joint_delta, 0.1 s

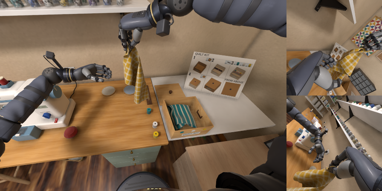R joints -55 141 77 103 112 -35 -10, 542 -8 479, 35 23 -91, 30 89 34, 0, tips 14 39 125, 22 50 126, 7 50 127, -12 47 122, -27 49 110. L joints 55 45 -48 82 138 -59 11, 554 110 347, -49 -85 -17, -87 50 0, 45, tips 15 -17 124, 21 -77 125, 4 -77 125, -13 -77 122, -27 -79 110. Torso joints 698. Base. Head -8 48. Camera 128 -10 658, 66 -9 -74, -14 -99 0

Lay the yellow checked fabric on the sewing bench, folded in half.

R500499501500501500499500t505535482i497479490m498488493l500500500 L566394481352500379468501t500500500i500499500m500501500r500499500l500499500 B500500500
